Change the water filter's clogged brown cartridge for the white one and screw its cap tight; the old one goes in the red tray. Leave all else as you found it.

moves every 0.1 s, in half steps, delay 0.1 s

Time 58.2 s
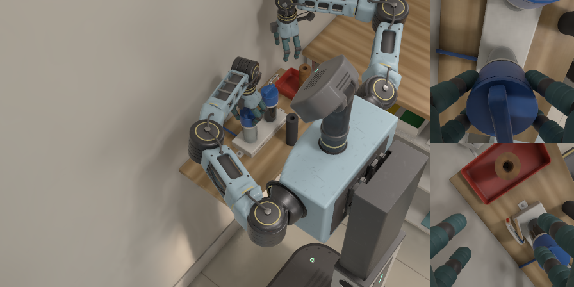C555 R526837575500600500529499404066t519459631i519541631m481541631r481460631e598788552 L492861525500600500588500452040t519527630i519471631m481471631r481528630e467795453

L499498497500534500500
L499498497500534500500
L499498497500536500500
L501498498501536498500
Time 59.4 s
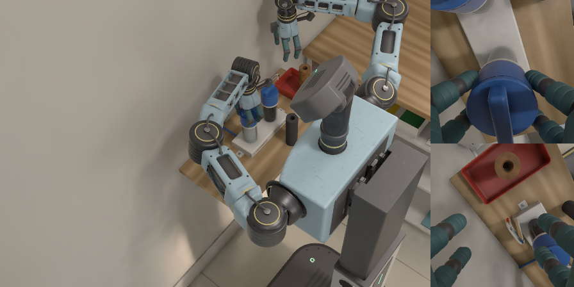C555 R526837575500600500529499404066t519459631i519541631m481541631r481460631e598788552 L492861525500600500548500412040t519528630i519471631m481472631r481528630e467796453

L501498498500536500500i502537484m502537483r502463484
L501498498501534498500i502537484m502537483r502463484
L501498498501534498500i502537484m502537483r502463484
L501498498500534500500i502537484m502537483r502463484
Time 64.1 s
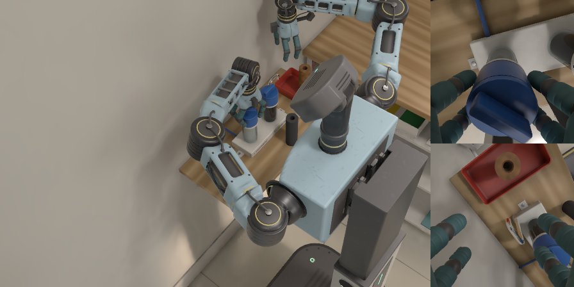C555 R526838575500600499529499404066t519459631i519541631m481541631r481460631e598788552 L492861525500600500582500557046t519531631i519468631m481469631r481531631e467792453

L499500497500524500500t500477492i500537485m500537486r500465486
L499500497500526500500t500475491i500539483m500539483r500462483
L499498497500526500500
L499498497500526500500m500537484
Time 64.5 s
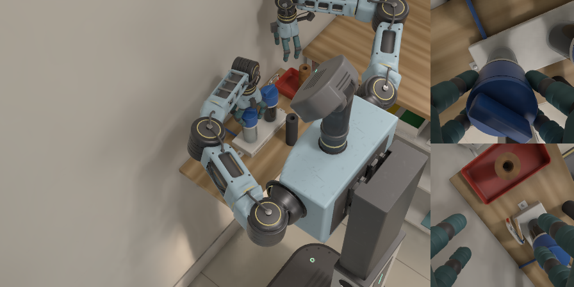C555 R526837575500600500529499404066t519459631i519541631m481541631r481460631e598788552 L492861525500600500589500546041t519528630i519471631m481471631r481528631e467793453

L499498497500526500500t499477492
L499498497500524500500
L499498497502524501500
L499498497502526501500
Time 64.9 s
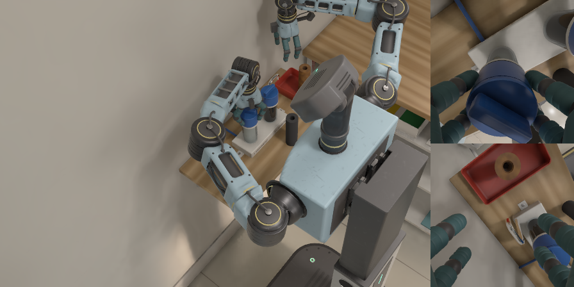C555 R526837575500600500529499404066t519459631i519541631m481541631r481460631e598788552 L492861525500600500595500532041t519528630i519471631m481471631r481528631e467793453

L499498497500528500500
L499498497500532500500
L499498497500534500500
L499498497501534498500
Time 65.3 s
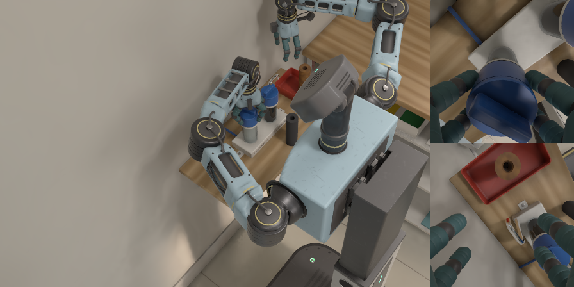C555 R526837575500600500529499404066t519459631i519541631m481541631r481460631e598788552 L492861525499600500599501516041t519528630i519471631m481471631r481528631e467793453

L499498497501534498500
L499498497500534500500
L499498497502536501500
L499498497502536501500
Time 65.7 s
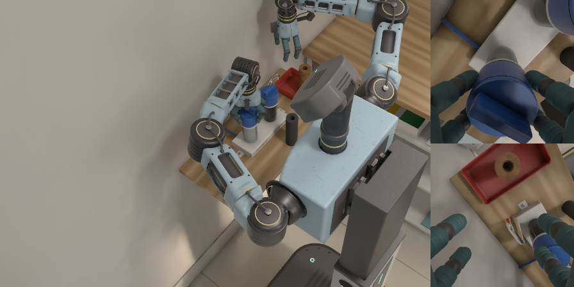C555 R526837575500600500529499404066t519459631i519541631m481541631r481460631e598788552 L492861525500600500600500497041t519528630i519471631m481471631r481528631e467794453

L499498497500536500500
L499498497500534500500
L499498497500534500500
L499498497500534500500
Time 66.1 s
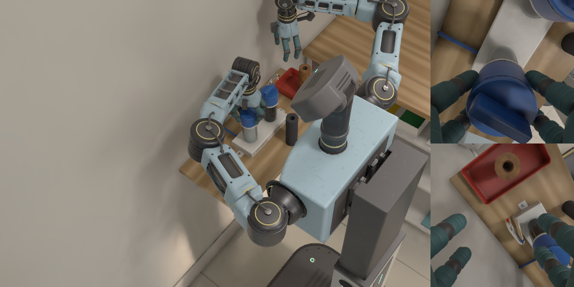C555 R526837575500600500529499404066t519459631i519541631m481541631r481460631e598788552 L492861525500600500597500478041t519528630i519471631m481471631r481528631e467794453

L499498497500534500500
L499498497500534500500
L499498497500536500500
L499498497501536498500
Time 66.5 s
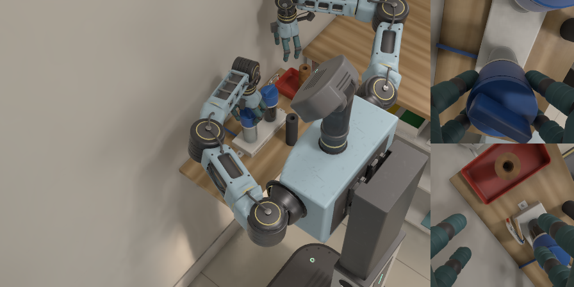C555 R526837575500600500529499404066t519459631i519541631m481541631r481460631e598788552 L492861525499600500591500460041t519528630i519471631m481471631r481528631e467795453

L499498497501536498500
L499498497500534500500
L499498497500534500500
L499498497500534500500
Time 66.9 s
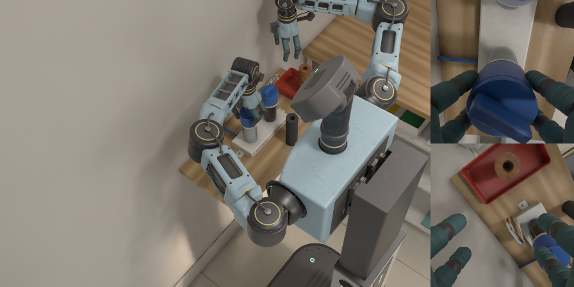C555 R526837575500600500529499404066t519459631i519541631m481541631r481460631e598788552 L492861525500600500583500444041t519528630i519471631m481471631r481528631e467795453

L499498497500534500500
L499498497500534500500
L499498497500534500500
L499496497500536500500
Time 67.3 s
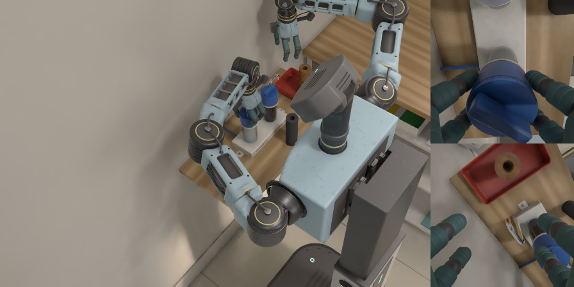C555 R526837575500600500529499404066t519459631i519541631m481541631r481460631e598788552 L492861525500600500571500430041t519528630i519471631m481471631r481528631e467795453

L499496497500536500500
L499496497500536500500
L499496497500534500500
L499496497500534500500
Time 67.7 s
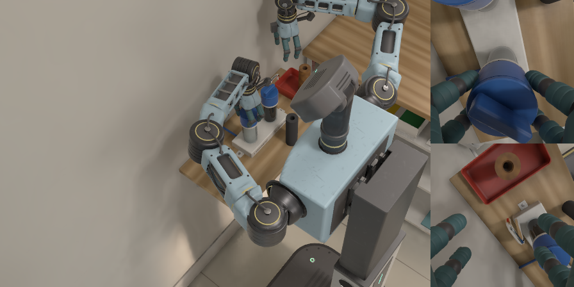C555 R526838575500600499529499404066t519459631i519541631m481541631r481460631e598788552 L492861525500600500554500416041t519528630i519471631m481471631r481528631e467795453

L499496497501534498500
L499496497501534498500
L499496497500534500500
L499496497500536500500
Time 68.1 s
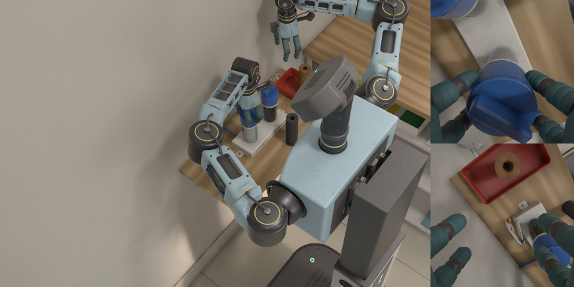C555 R526837575500600500529499404066t519459631i519541631m481541631r481460631e598788552 L492861525500600500540500408041t519528630i519471631m481471631r481528631e467796453

L501496498500536500500
L499496497500536500500
L499496497500534500500
L499496497500534500500
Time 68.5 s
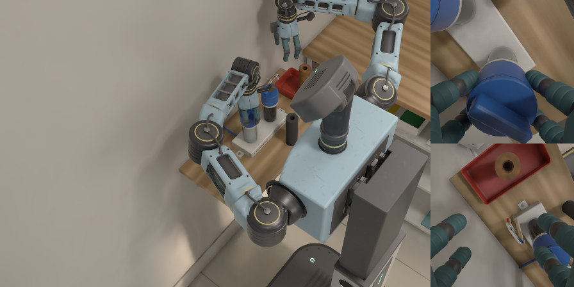C555 R526837575500600500529499404066t519459631i519541631m481541631r481460631e598788552 L492861525500600500519500402041t519528630i519471631m481471631r481528631e467796453

L499496497500534500500
L499496497500532500500
L499496497500524500500
hold
